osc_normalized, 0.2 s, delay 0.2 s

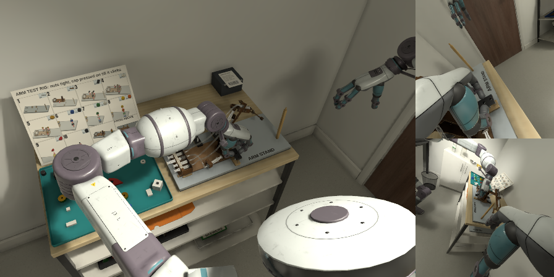R 805 -449 222, 0 1 -100, 9 100 1, 119, tips 21 -14 152, 30 130 154, 6 130 155. L 725 21 59, -4 2 -100, -37 93 3, 8, tips 24 -38 133, 26 -76 135, 9 -56 78. Base. Camera -36 240 1015, 66 -9 -75, -10 -99 4

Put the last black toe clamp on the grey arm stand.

[0.000, 0.000, 0.000, 0.000, 0.000, 0.000, -1.00, 0.000, 0.000, 0.000, 0.000, 0.000, 0.000, 0.000, 0.000, 0.000, 0.001, 0.000, -0.005, 0.000, 0.000, 0.000, 1.00, 0.000, 0.000, 0.000, 0.000, 0.000, 0.000, 0.000, 0.000, 0.000, 0.000, 0.000, 0.000]
